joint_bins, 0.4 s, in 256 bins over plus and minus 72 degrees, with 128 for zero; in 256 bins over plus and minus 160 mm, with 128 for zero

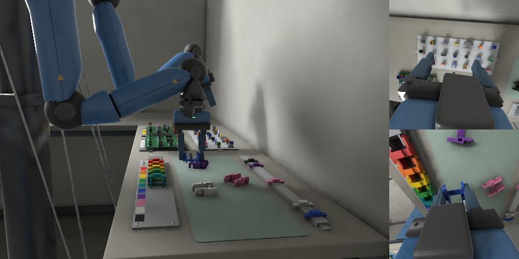R joints -15 -3 117 0 -113 -79, 393 -129 69, 1 0 -100, 100 8 1, 45. L joints 23 8 122 0 -105 -23, 492 391 182, 39 16 -91, 3 -99 -16, 94. Torso joints 761. Base. Camera 368 -916 278, 4 98 -17, 100 -4 2

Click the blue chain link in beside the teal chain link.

147 108 146 128 130 106 96 128 128 128 128 128 128 255 128 128 128 128
